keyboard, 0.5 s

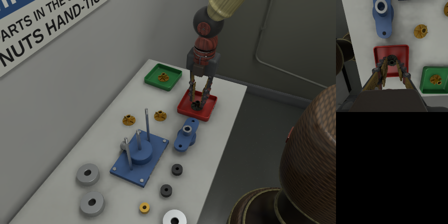R 105 621 646, -1 100 0, -91 -1 42, 28. Camera 670, 0 73 68, 100 0 0

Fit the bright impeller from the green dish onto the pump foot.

> a45 r31 w57
